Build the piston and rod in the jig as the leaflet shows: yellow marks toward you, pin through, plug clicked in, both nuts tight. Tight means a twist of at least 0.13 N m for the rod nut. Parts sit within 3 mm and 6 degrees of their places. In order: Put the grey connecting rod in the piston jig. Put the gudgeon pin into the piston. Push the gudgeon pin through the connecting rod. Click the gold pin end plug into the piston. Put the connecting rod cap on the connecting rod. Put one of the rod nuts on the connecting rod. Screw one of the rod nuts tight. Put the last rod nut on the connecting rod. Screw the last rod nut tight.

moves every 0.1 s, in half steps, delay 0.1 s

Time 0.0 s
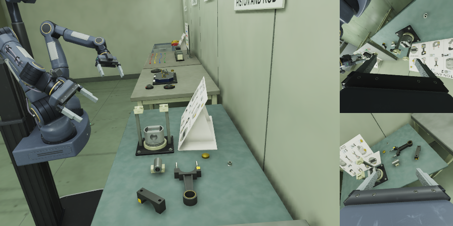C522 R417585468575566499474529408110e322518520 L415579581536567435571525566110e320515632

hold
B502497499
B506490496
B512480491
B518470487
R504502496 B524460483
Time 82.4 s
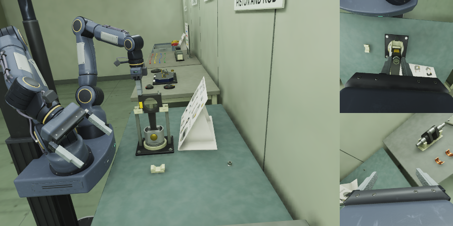C522 R446585393574566484456529415110e363518463 L456592532500600500498500600026e391514571

L500500500500414500500
L500500500500396500500
L500500500500392500500
L498500500502390500500
L498500500502390500500
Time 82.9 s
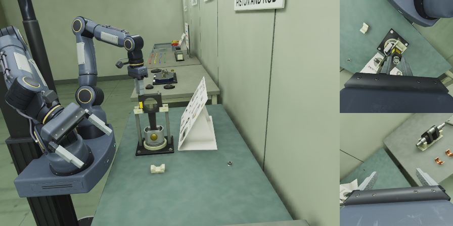C522 R446585393574566484456529415110e363518463 L456592532500600500433500574026e391514571

L500498500500390500500
L500498500500390500500
L500500500500390500500
L498500500500390500500
L498500500500392500500
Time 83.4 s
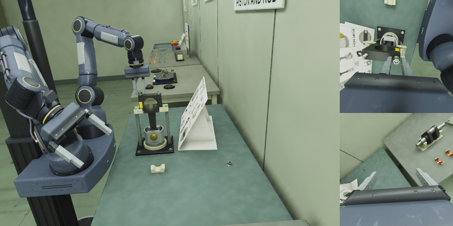C522 R446585393574566484456529415110e363518463 L456592532500600500402500482026e392514571

L500498500500394500500
L500500500500392500500
L500500500500390500500
L498500500500390500500
L498498500500392500500
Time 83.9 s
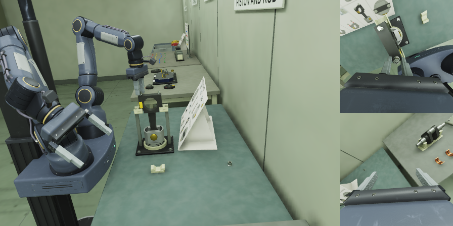C522 R446585393574566484456529415110e363518463 L456592532500600500462500407026e391514571

L498498500500392500500
L500500500500392500500
L500500500500390500500
L500500500500390500500
L500498500500394500500
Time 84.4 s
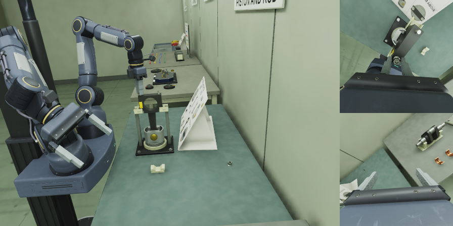C522 R446585393574566484456529415110e363518463 L456592532500600500559500419026e391514571

L500498500500392500500
L498500500500392500500
L498500500500392500500
L498500500500390500500
L500498500500398500500
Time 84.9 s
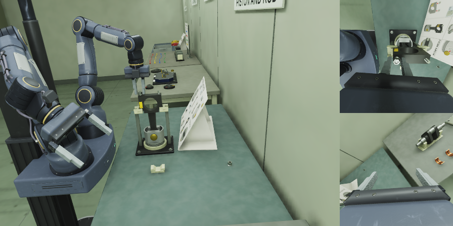C522 R446585393574566484456529415110e363518463 L456592532500600500600500505026e391514571

L500500498500434500500
hold
hold
hold
L498498502500500500474
hold
